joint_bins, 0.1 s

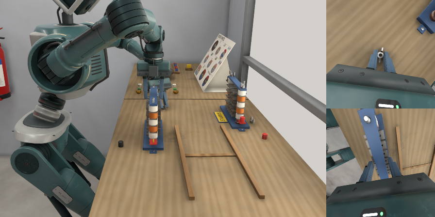R joints 126 34 -112 124 -65 74 -8, 333 -100 156, 0 0 -100, 100 -1 0, 42. L joints 83 72 -102 130 -104 47 -1, 378 189 17, 25 -43 -87, -87 -50 0, 17. Torso joints 313. Base. Camera 338 -1173 490, 3 94 -34, 100 -2 1

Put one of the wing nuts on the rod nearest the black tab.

130 131 130 127 132 131 124 97 128 128 128 128 128 128 128 0 128 128 128 128
